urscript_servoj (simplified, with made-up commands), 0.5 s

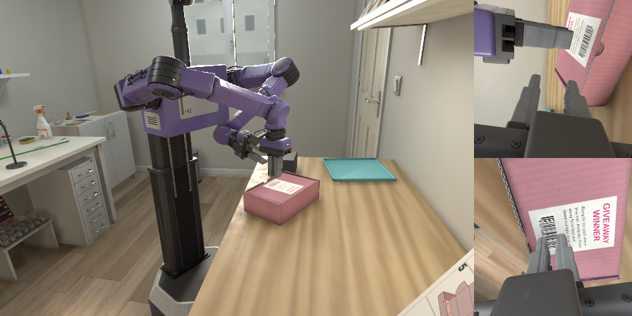R joints 106 12 62 87 -49 -79 0, 498 -2 930, 0 0 -100, 100 0 0, 12. L joints 102 6 46 133 -111 -139 104, 414 44 960, 96 0 -27, -27 0 -96, 32. Torso joints 781. Base. Camera 1039 -734 1305, -66 68 -33, 73 69 -5
right: servoj([1.8477, 0.2008, 1.0745, 1.5112, -0.8558, -1.3771, -0.0055])
right: rq_move(223)
left: servoj([1.7746, 0.1069, 0.8012, 2.3255, -1.9290, -2.4293, 1.8211])
left: rq_move(167)
set_torso([0.781])
set_base([0.000, 0.000, 0.0000])

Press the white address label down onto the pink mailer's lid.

right: servoj([1.9105, 0.1457, 1.1509, 1.1966, -0.6228, -1.6411, -0.1450])
right: rq_move(92)
left: servoj([1.7751, 0.1069, 0.8009, 2.3253, -1.9299, -2.4281, 1.8205])
left: rq_move(93)
set_base([0.000, 0.000, -0.0004])
